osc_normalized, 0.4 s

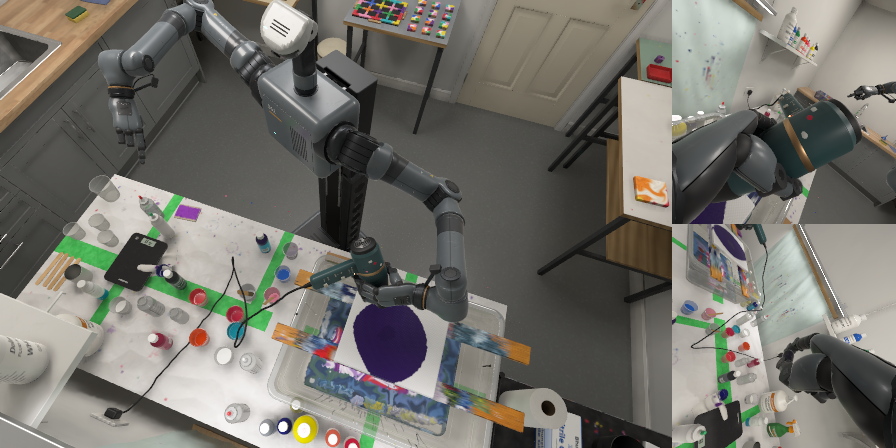R 490 -275 532, 39 -2 -92, 34 93 13, 0, tips 36 77 94, 30 110 121, 6 40 65, -13 37 59. L 237 462 459, -24 -86 -45, -97 24 6, 60, tips 16 -12 125, 28 -96 126, 6 -82 126, -16 -89 121. Base. Camera 539 622 1365, -32 -32 -89, -72 69 1

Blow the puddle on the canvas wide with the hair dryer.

[0.000, 0.000, 0.000, 0.000, 0.000, 0.000, 1.00, 0.000, 0.000, 0.000, 0.000, 0.000, 0.000, 0.000, 0.000, 0.000, 0.000, 0.000, 0.000, -0.045, -0.037, 0.020, -0.035, 0.044, 0.034, 0.05, 0.000, 0.000, 0.000, 0.000, 0.000, 0.000, 0.000, 0.000, 0.000, 0.000, 0.000, 0.000, 0.000, 0.000, 0.000]
